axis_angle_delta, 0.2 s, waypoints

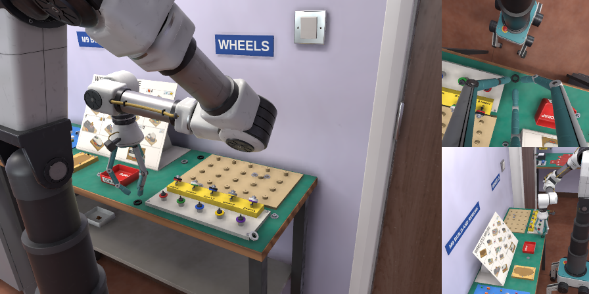R 283 95 45, 0 1 -100, 17 99 1, 27, tips 0 -20 199, 17 10 200, -17 10 199. Camera -268 -622 545, 73 55 -40, 58 -81 -5

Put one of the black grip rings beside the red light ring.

position: 0.0 0.0 -2.2; rotation: 0.14 -0.92 0.36 0.1; gripper: 2.7; thumb: 0.0 0.0 0.0; index: 0.0 0.0 0.0; middle: 0.0 0.0 0.0
